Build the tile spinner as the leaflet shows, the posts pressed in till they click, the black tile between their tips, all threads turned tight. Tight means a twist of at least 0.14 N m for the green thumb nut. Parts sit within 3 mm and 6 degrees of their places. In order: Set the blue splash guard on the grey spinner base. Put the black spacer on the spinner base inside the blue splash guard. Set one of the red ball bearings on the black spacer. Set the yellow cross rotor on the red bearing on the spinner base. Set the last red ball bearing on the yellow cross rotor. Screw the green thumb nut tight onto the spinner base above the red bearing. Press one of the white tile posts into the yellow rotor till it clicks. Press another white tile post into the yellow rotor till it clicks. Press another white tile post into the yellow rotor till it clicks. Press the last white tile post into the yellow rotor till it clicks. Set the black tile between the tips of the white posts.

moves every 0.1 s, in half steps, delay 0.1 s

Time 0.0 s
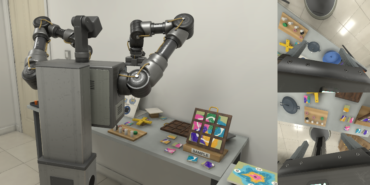C515 R500566574500600500597500477110e558493549 L423583596500600500403500522110e363496605

hold
R500496500 L500496500
R500488500e500488500 L500488500e500488500
R500476500e500474500 L500474500e500474500
R500462498e500462500 L500462498e500462500
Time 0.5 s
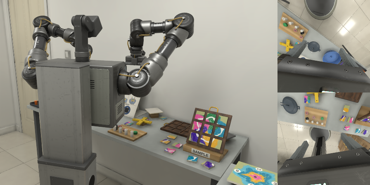C515 R500565574500600500597500477110e558492549 L424581596500600500403500522110e363495604

R500454498e500456498 L500454498e500456498
R500446500e498452496 L500448500e498452496
R500448500e498452496 L500448500e498452496
R500454500e500456500 L500454500e498456498
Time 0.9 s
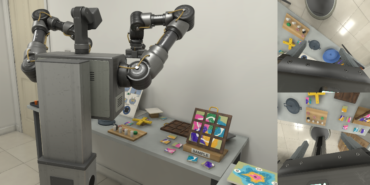C515 R500554574500600500597500477110e558483548 L424571596500600500403500522110e363486604

R500458500e500458502 L500456500e500458500
R500460500e500458502 L500460500e500460502
R500460500e500458502 L500462500e500460502
R500458500e500458502 L500458500e500458500
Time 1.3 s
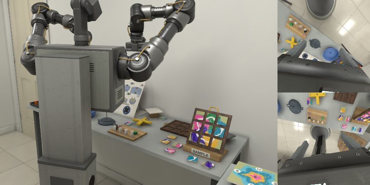C515 R500546574500600500597500477110e558474548 L424562596500600500403500522110e363477604

R498458500e500458500 L500456500e500456500
R500458500e500458500 L500458498e500458500
R500458500e500458500 L500460500e500458500
R500458500e500458500 L500458500e500458500
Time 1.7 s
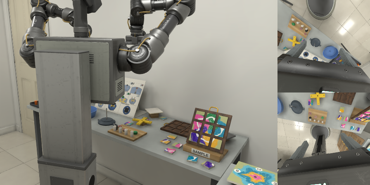C515 R500537574500600500597500477110e558465548 L423553596500600500403500522110e363468604

R500460500e500458502 L500460500e500460502
R500456500e500456500 L500456500e500458500
R500458498e500458500 L500458500e500458500
R500466498e502462504 L500466500e502462504
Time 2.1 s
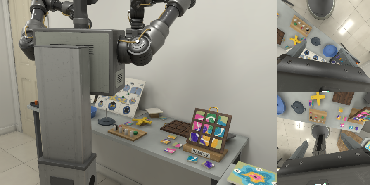C515 R500528574500600500597500477110e558456548 L424544596500600500403500522110e363459604

R500480500e502472508 L500480498e504472506
hold
R500498500
hold
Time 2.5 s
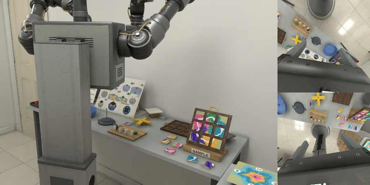C515 R500524574500600500597500477110e558450549 L424541596500600500403500522110e363453605

hold
hold
hold
B500500496
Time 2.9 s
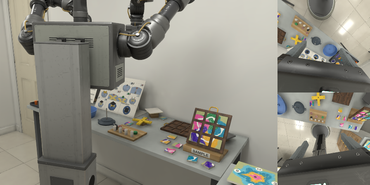C515 R500524574500600500597500477110e558450549 L424541596500600500403500522110e363453605

B500500485
B500500470
R504500498 B500500456
L506498498 B500500445
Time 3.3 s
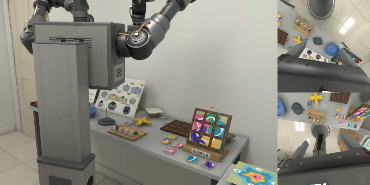C515 R503524570500600500596500472110e560450544 L429541597500600500404500528110e368453608

B500500436
B500500429
B500500426
R500498498 B500500427
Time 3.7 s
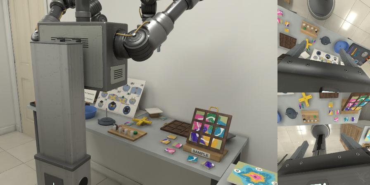C515 R517524556500600500588500453110e566450520 L449540597500600500411500546110e389453619

B500500431
B500500435
R498500500 B500500445
B500500457
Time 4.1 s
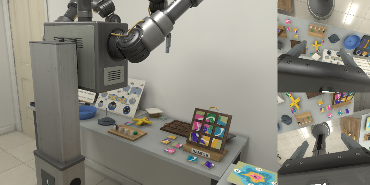C515 R526524538500600500577500436110e568450492 L468540592500600500423500563110e415453626

B500500470
B500500484
R496498506 L496500504
hold
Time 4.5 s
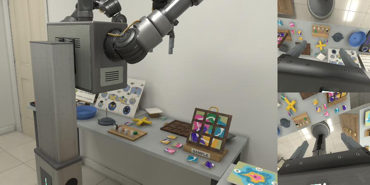C515 R529524531500600501572501431110e566450480 L475540589500600500428500569110e427453627

R498500502
hold
hold
R502500498 L500500500500498500460
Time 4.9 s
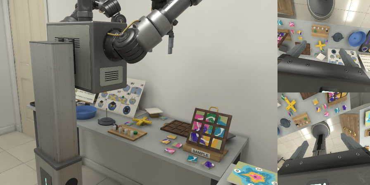C515 R528524532500600500572500431110e566450480 L474540590500600500428500569110e427453628

R510500496500506500500 L494500506500494500460
R522500492500514500500e500496474 L484498514500488500460
R538500485500524500500e495488454 L474496526500476500460
R550498477500532500500e491484442 L467496535500468500460
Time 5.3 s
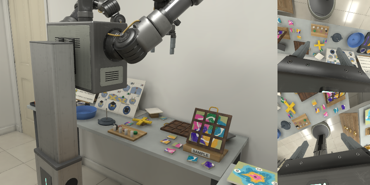C515 R532524530500600500567500426110e566450478 L473540592500600500423500564082e425454628

R558498473500536500500e491486440 L463496539500464500467
R564500473500538500500e493494444 L461496541500462500500
R566500473500540500500e493496448 L459502543500460500500
R564500475500540498500e497500456 L461508545500460500500
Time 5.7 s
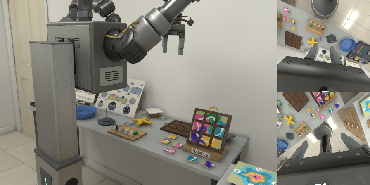C515 R544524525499600500546501411110e565448466 L465540600500600500409500542042e414455632

R564498475500538498500e503506464 L461518543500460500500e452514515
R564500475500538500500e507512468 L459528543500460502500e452508509
R562500473500538500500e497504468 L459532543500462502500e454514509
R558500475500536498500e494500474 L461532541502462500500
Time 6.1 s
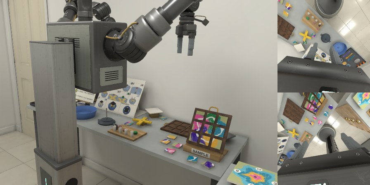C515 R557524520499600501519501402110e566449457 L456544609500600499401500514042e403458636

R546500481500528498500e498502482 L461536543502460500500
R530500487500518498500 L459544543500462500500
L459554545500462500500
R504500500498502500500 L459562543500462500500
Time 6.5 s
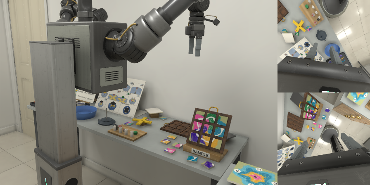C515 R566524516500600501501501400110e565450453 L448553618500600500401500486042e393465640

L461564543500460500500
L461564543502460500500
L461564543502460500500
L459564541500462500500e460550509
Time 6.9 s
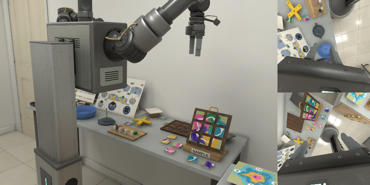C515 R566524516500600500501500400110e565450453 L440566627500600500409500458042e385478644

L459566543500462500500
L459568543502460500500
L461566543502460500500
L461566543500460500500
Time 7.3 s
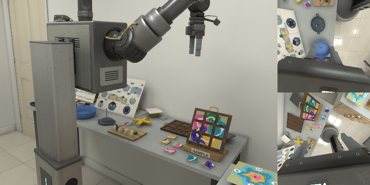C515 R566524516500600500501500400110e565450453 L431580636500600500425500434042e376489646

L461566541500462500500
L461568543502462500500
L461568543502462500500
L461568543500460500500e464556493
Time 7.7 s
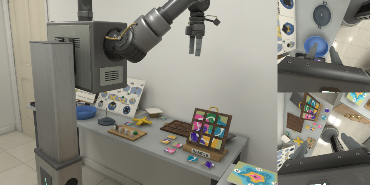C515 R566524516500600500501500400110e565450453 L423594645500600500446500416042e369499646

L459568543500460500500e466558491
L459568543502460500500e474548492
L461568545502460500500e482540494
L461570543502462500500
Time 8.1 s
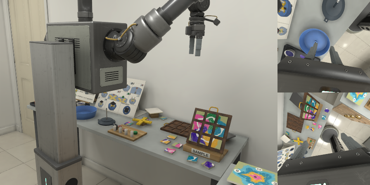C515 R566524516500600500501500400110e565450453 L415609654500600500473500404042e363510644

L461570541502462500500
L463568543502462498500
L463566541500462498500
L463562539500464500500e502532498
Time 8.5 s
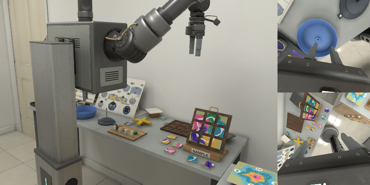C515 R566524516500600500501500400110e565450453 L406624663500600500500500400042e361517644

L470548528500472500500
L480534520502482500500
R500500498 L494516510502490500500
hold
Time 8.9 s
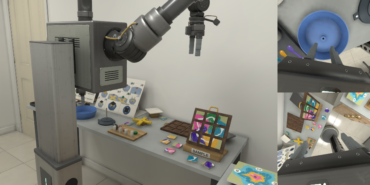C515 R566524516500600500501500400110e565450453 L401633669500600500518500402042e362522644

hold
L500498500
hold
hold
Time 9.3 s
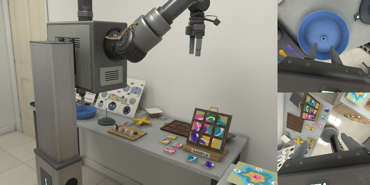C515 R566524516500600500501500400110e565450453 L401633669500600500519500402042e363522644

hold
hold
L502516500
L502534500
L502556500
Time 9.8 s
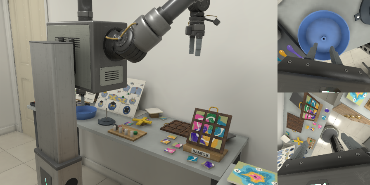C515 R566524516500600500501500400110e565450453 L401634669500600500519500402042e363523644

L502568502
L502570502
L500560500
L500544498
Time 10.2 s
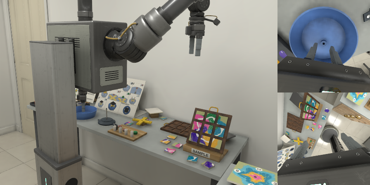C515 R566524516500600500501500400110e565450453 L402647669500600500519500402042e370530646

L498528498
L500512500
hold
hold
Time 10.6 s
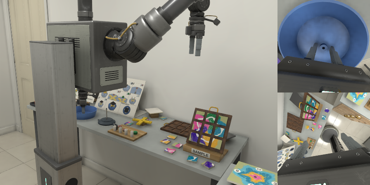C515 R566524516500600500501500400110e565450453 L401654669500600500519500402042e373534646

hold
L500500500500500500460
hold
hold
hold
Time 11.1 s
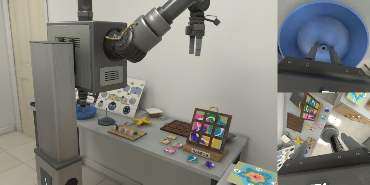C515 R566524516500600500501500400110e565450453 L402654669500600500519500402032e373534646

hold
hold
L500490500
L500476500
L500458500
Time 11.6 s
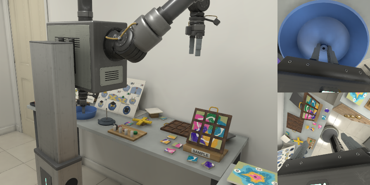C515 R566524516500600500501500400110e565450453 L401654669500600500519500402024e372534646

L500438498
L500434500
L500444500
L500464498
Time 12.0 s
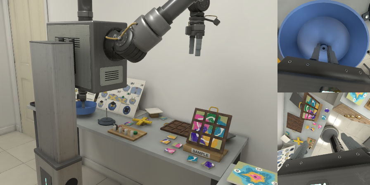C515 R566524516500600500501500400110e565450453 L401643669500600500519500402023e367528645

L500482500
Le502492502
hold
hold
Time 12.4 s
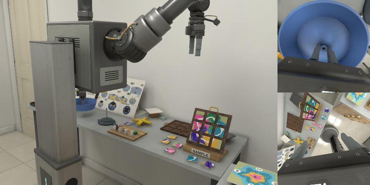C515 R566524516500600500501500400110e565450453 L401638669500600500519500402023e365525645

hold
L502484498500496500500
L502466498500488500500
L502442498500480500500
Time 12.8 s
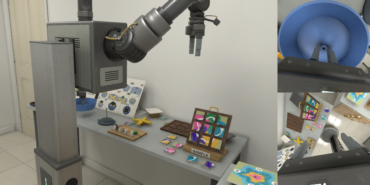C515 R566524516500600500501500400110e565450453 L401637669500600500520500402023e365524645

L502426496500474500500
L502418496500472500500
L502420496500470500500
L502436496500476500500
